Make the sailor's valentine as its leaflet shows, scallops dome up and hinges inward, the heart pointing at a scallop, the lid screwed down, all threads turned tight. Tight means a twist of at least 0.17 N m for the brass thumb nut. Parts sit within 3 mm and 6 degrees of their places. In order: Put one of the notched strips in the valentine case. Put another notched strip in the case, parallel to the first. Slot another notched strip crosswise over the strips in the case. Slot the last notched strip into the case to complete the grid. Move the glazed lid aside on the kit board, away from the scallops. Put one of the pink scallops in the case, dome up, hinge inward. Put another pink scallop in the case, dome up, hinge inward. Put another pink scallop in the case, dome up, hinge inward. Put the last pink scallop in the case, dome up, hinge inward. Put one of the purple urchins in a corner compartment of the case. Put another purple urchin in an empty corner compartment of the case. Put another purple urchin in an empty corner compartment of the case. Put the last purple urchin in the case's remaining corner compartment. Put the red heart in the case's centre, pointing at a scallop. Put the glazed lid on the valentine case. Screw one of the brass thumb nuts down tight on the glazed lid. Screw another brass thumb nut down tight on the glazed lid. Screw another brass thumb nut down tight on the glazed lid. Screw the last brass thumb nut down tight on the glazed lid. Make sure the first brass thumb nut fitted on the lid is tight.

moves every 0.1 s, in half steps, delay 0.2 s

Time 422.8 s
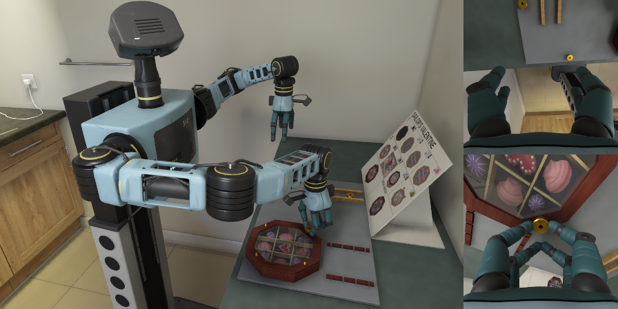C525 R553645434508600502483500599018t518483631i519517631m481506628r481495628e496578379 L539605514500600500466500406106t519561631i519439631m481439631r481561631e494574570

R495498492500548500500
hold
R496496498500504500500t500511496i501483493m500494497r500506497
Rt500507498i501489496m500499500r500501500
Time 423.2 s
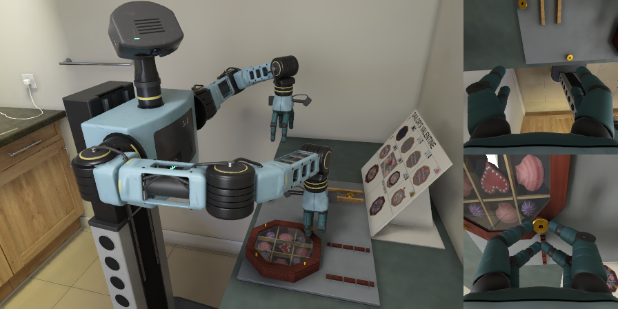C525 R553645432508600497533500594018t519483631i519517631m481506628r481495628e496577379 L539605514500600500466500406106t519561631i519439631m481439631r481561631e494574570

Ri501489496
R496498500500498500500t500505499i501491498m500499500r500501500
R496498500500496500500t500502499i500497499m500499499r500501499
R496498502500486500500t500499500i500501500m500500499r500500499
R499498506500448500500t500497500i500503500m500503500r500497500
